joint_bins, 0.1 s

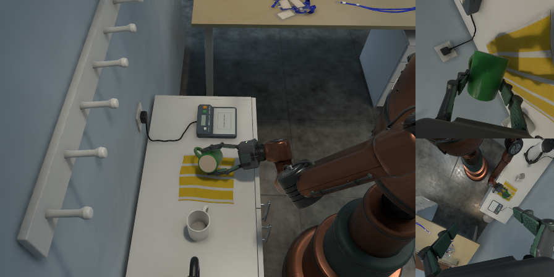R joints 128 34 -78 75 129 -102 73, 509 48 1621, 0 0 -100, 0 100 0, 138. L joints 28 20 -83 50 -25 -82 -173, 578 328 883, 66 68 -32, -64 29 -72, 76. Torso joints 691. Camera 15 833 2076, 44 -39 -81, -68 -73 -2

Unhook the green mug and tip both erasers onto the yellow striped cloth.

128 128 128 127 128 128 128 255 131 130 119 130 135 124 128 111 127
